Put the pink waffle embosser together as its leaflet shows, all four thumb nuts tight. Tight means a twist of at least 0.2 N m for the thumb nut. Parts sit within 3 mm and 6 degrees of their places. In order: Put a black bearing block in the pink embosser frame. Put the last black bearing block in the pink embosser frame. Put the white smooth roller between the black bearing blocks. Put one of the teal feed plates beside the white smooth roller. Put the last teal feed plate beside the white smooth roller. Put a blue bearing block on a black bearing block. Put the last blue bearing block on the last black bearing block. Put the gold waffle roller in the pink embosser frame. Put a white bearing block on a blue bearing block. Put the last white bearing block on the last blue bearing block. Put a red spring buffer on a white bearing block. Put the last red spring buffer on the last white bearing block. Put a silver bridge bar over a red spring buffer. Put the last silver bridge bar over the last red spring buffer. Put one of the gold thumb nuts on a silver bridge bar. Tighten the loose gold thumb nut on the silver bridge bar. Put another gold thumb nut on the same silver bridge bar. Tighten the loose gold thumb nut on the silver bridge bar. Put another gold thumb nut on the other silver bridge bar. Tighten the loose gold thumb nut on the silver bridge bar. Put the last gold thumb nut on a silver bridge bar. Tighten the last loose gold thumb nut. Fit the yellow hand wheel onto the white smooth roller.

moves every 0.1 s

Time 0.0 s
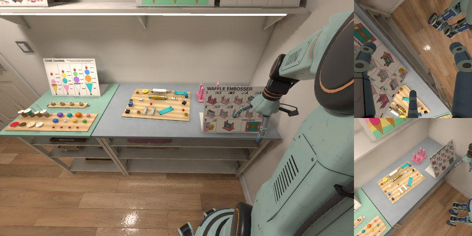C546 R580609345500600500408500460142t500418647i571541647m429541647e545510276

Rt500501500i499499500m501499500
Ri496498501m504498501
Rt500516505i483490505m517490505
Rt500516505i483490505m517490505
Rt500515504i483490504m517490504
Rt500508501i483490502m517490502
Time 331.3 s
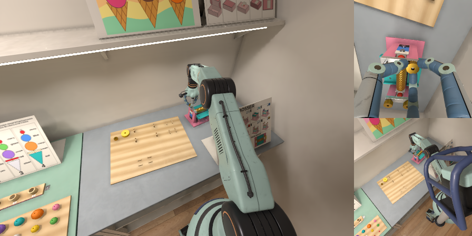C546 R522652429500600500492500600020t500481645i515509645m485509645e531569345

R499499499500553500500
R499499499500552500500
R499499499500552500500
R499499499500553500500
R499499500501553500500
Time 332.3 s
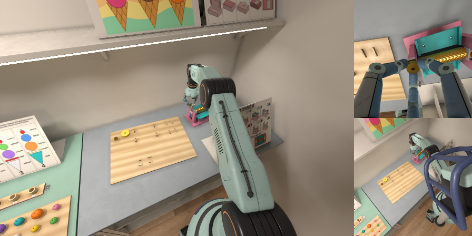C546 R522652429500600500591500459020t500482645i516509646m485509645e531569345

R499499500500553500500
R499499500500553500500
R499499500501552500500
R499499500501541500500
R500499500500520500500
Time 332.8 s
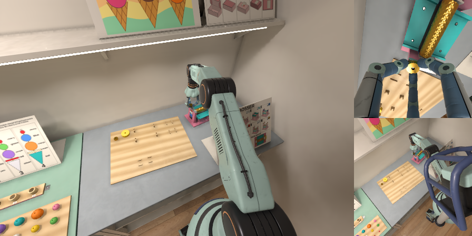C546 R522652428500600500528500404020t500481646i516509646m485509645e531568345

hold
Rt500510496i487492493m511491494
Rt500508497i489493494m508492495
Rt500504499i495497498m504496498
R499498500t500501500i499500500m501500500
R499498500500496500500t500498500i502501500m499501500
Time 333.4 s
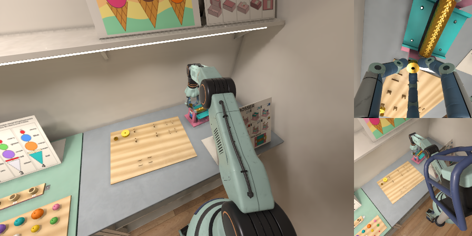C546 R522652428500600500528500404023t500480647i517510647m484510646e531569345

R500498500500489500500t500497499i503501499m497502499
R500499500500476500500i502501499m498501499
R500500500500462500500m498501500
R500501500500453500500
R500501500500450500500t500499501i501501501m498501501
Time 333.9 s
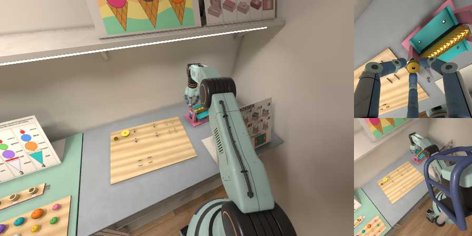C546 R522652429500600500579500439028t500477645i520511646m482511645e531568345

R500501500500450500500t500498501i502501501m498501501
R500500500500449500500m497501501
R500500500500450500500i501501500
R500500500500450500500
R500501500500449500500
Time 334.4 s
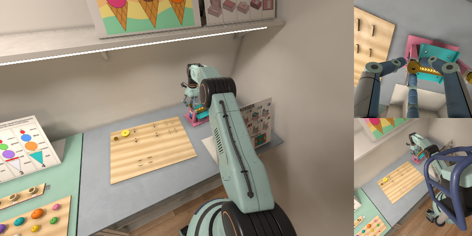C546 R522652429500600500596500529033t500476646i521512646m479512646e531568345

R500501500500450500500
R500501500500450500500
R500500500500450499500
R501500500500450499500
R500500500499450500500
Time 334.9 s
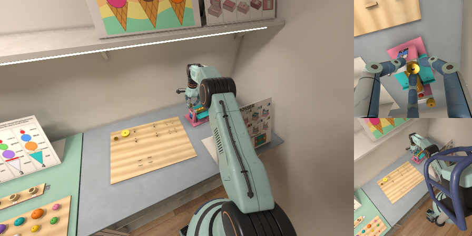C546 R522652429500600501541499591033t500476646i521512646m479512646e531568345

R500501500499450500500
R500501500500449500500
R500500500500450500500
R500500500500450500500
R500501500500449500500
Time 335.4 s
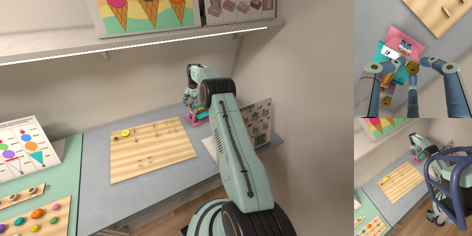C546 R522652429500600500441500581033t500476646i521512646m479512646e531569345

R500500500500450500500
R500500500500462500500
R500500500500482500500
hold
hold
Rt500505500i496498500m504498500
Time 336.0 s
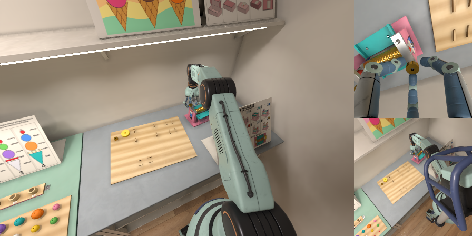C546 R522653429499600500412499547033t500476646i521512646m479512646e531569345

hold
Ri496498500
Rt500505500i496498500m504498500
Rt500499500i496498500m504498500
Rt500501500i499499500m501500500
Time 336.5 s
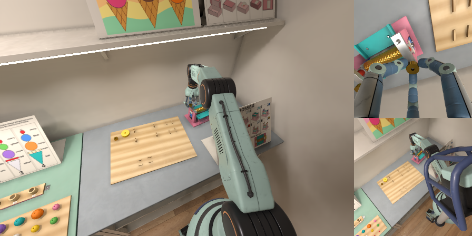C546 R522652429499600500412499548023t500480647i517510647m483510647e531569345

Rt500510495i488493493m512493493
Rt500520490i479487486m522487486
R500500500500503500500t500523487i475485482m526485482
R500500500500520500500t500522488i476486483
R500499500500538500500i475486483m525484482
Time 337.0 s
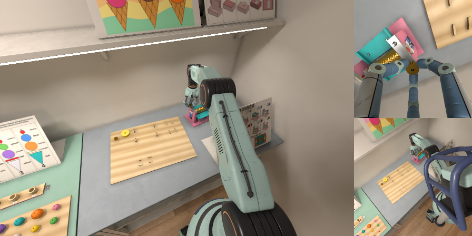C546 R522653428500600500424500565019t500482646i515508645m485510645e531569345

R500499500500546500500t500522488i474486482m525483482
R500499500500548500500m525482481
R500499500500548500500
R500499500500548500500
R500499500500548500500
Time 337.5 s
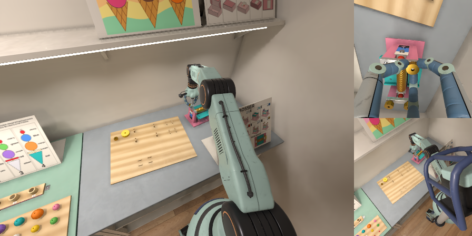C546 R522653429500600500503500600019t500482646i515508645m485510645e531569345

R500499499500549500500
R500499499500549500500
R500499499500548500500
R500499499501548500500
R500499499501547500500
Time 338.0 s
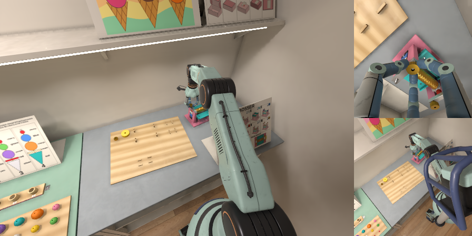C546 R522653429500600500581500559019t500482646i515508645m485510645e531569345

R500499499500548500500
R500499499500547500500i474487482m524481481
R499499499500540500500
R499499499500531500500
R499499500500523500500i472488482m522479482
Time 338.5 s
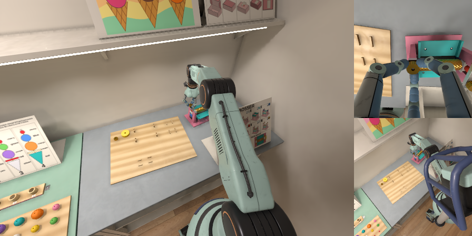C546 R522653428500600500600500490019t500483646i516506645m487512645e531569345

R499499500500517500500i471489481m522478482
R499499500500511500500
R499499500500508500500i470491482m521476482
hold
R499499499500502500500
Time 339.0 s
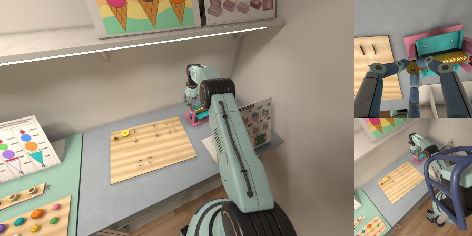C546 R522653429500600500597500475019t500483646i516506645m487512645e531569345

hold
Ri470492481m520475481
hold
R499499500500503500500
R499499500500505500500i469493481m519475481
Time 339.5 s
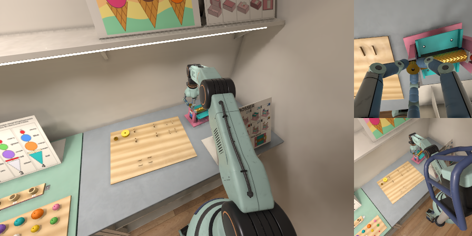C546 R522653429500600500596500471019t500483646i516507645m486511645e531569345

R499499500500506500500
R499499500500506500500
R500499499500507500500
R501499499500507500500t501519489i469492481m525490485
Rt501517490i471489482m513509499
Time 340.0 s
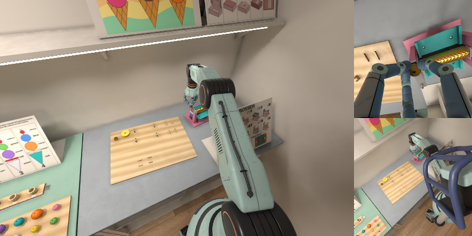C546 R522653429500600500592500461014t500487644i513510645m490489636e531569345

Rt501513493i475489484m517507496
Ri476490485m516508496
Rt501511494i477491486
Rt501508496i482493490m510503497
Rt500503498i494498497m504501499
R503499496t500499500i501500500m499501500
R502498496t500498500i502502500m497502501
